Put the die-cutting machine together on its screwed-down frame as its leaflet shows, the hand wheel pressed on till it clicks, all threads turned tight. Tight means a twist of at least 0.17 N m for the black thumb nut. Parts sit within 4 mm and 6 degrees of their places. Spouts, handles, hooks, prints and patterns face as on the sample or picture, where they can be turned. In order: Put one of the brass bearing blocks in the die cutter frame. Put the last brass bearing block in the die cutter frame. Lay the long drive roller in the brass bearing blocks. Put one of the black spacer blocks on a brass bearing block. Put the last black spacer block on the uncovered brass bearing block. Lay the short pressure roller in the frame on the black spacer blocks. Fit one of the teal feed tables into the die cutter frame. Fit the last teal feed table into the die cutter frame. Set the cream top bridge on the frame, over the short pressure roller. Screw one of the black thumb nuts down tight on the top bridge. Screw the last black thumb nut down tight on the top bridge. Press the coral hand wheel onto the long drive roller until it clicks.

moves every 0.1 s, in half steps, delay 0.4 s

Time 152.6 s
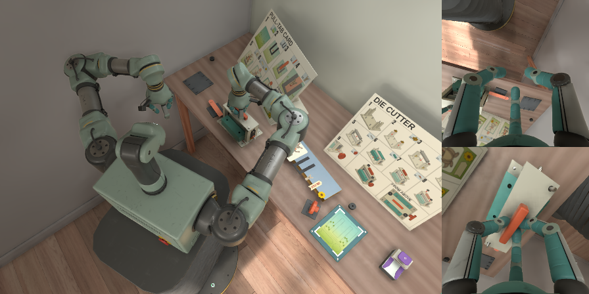C561 R516746429506600503421507439017t500480646i511509645m489509644e552683369 L438727418500600500400500505039t500527647i523487647m476486646e370682429

Ri506502501m493502501
Rm496501501
Ri502501501
hold
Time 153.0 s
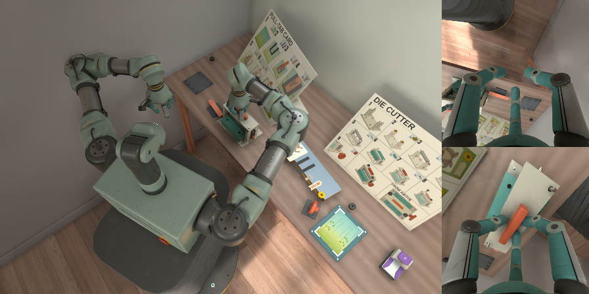C561 R516746429506600503421507438033t500473646i519512645m481513645e552683369 L438727418500600500400500505039t500527647i523487647m476486646e370682429

R502490498
R502476498m499500500
R501458496
R503444493500496500500
R518442480500488500500
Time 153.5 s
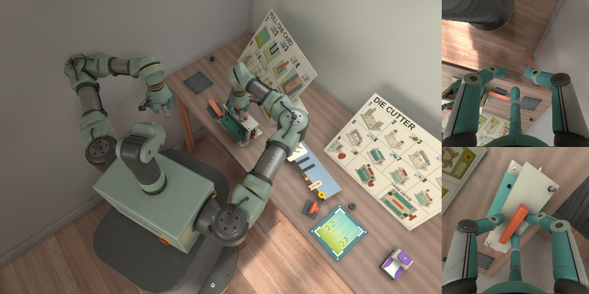C561 R516746429506600503421507438043t500470646i526515647m475515646e552683369 L438727418500600500400500505039t500527647i523487647m476486646e370682429

R543450461500476500500
R571464437498466502500
R592478421498456502500
R603488410498452502500
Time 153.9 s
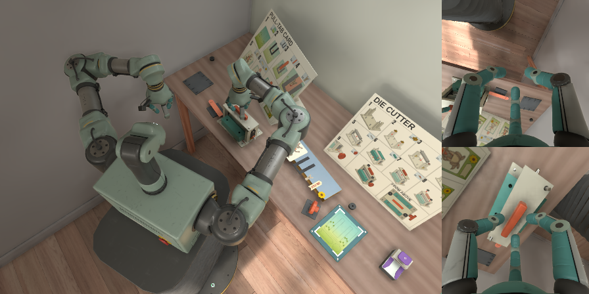C561 R516740429506600503422507438044t500470646i526515647m474515646e552679368 L438727418500600500400500505039t500527647i523487647m476486646e370682429

R606496406498450500500
R606502406498450500500
R606506406498450500500
R606508408498448502500
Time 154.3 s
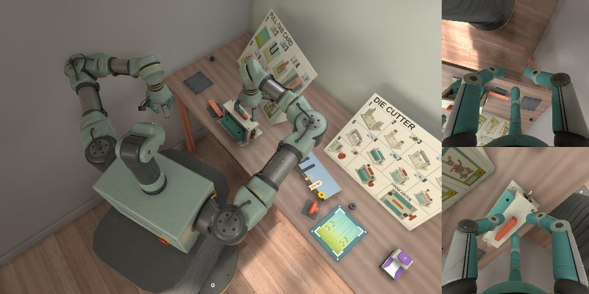C561 R527735419504600504436506424044t500470646i526515647m474515646e562674360 L438727418500600500400500505039t500527647i523487647m476486646e370682429

R608508407498448500500
R606508408498448500500
R606510406498450500500
R604512406498450500500
